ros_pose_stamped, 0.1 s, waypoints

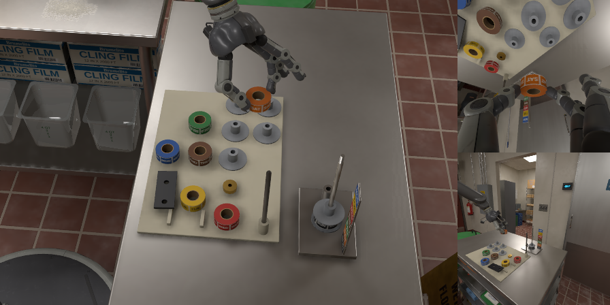R 667 -77 197, 18 -51 -84, 96 27 5, 48, tips 0 -37 176, 30 96 176, 0 34 178, -30 94 177. Base. Camera 233 -884 1137, 26 57 -78, 91 -41 1
pose: {position: {x: 0.6669, y: -0.0772, z: 0.1965}, orientation: {x: 0.587, y: 0.759, z: -0.149, w: 0.237}}
gripper: {position: 0.0477}
thumb: {thumb_x: 0.0000, thumb_y: -0.0370, thumb_z: 0.1756}
index: {index_x: 0.0303, index_y: 0.0959, index_z: 0.1762}
middle: {middle_x: 0.0000, middle_y: 0.0340, middle_z: 0.1777}
ring: {ring_x: -0.0303, ring_y: 0.0944, ring_z: 0.1765}
base: {forward: 0.0000, left: 0.0000, turn_left: 0.000}

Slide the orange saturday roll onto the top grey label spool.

pose: {position: {x: 0.6898, y: -0.1899, z: 0.2550}, orientation: {x: 0.584, y: 0.759, z: -0.152, w: 0.244}}
gripper: {position: 0.0334}
thumb: {thumb_x: 0.0000, thumb_y: -0.0288, thumb_z: 0.1741}
index: {index_x: 0.0303, index_y: 0.0957, index_z: 0.1763}
middle: {middle_x: 0.0000, middle_y: 0.0218, middle_z: 0.1751}
ring: {ring_x: -0.0303, ring_y: 0.0946, ring_z: 0.1757}
